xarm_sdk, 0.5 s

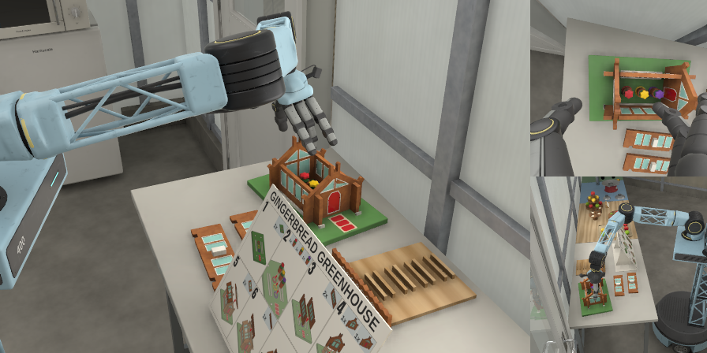R 670 549 169, 18 1 -98, 44 -90 7, 122, tips 0 -75 176, 30 125 157, 0 70 178, -30 125 157. Camera 550 -838 879, 2 86 -52, 100 -4 -2
arm.set_servo_cartesian([669.6, 549.1, 169.0, 175.8, -9.6, 26.7])
arm.set_gripper_position(682)
arm.move_thumb(0.0, -75.3, 175.8)
arm.move_index(30.3, 124.9, 156.6)
arm.move_middle(0.0, 70.2, 177.9)
arm.move_ring(-30.3, 124.7, 156.9)

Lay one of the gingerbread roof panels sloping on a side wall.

arm.set_servo_cartesian([658.3, 523.2, 193.7, 175.8, -10.2, 25.8])
arm.set_gripper_position(496)
arm.move_thumb(0.0, -61.7, 176.0)
arm.move_index(30.3, 124.8, 156.4)
arm.move_middle(0.0, 48.2, 177.9)
arm.move_ring(-30.3, 124.9, 156.7)
